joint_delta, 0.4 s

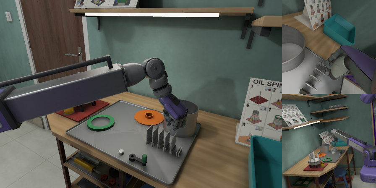R joints 37 102 292 -15 -78 49, 709 -523 132, 12 18 -98, 13 -98 -16, 12, tips 14 34 122, 21 60 122, 4 60 123, -9 31 78, -18 32 70. Torso joints 483. Base. Camera 193 -738 484, 75 53 -39, 59 -81 3

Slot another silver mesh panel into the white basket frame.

R505488503491509511501t500500500i500500500m500500500r500500500l500500500 B500500500
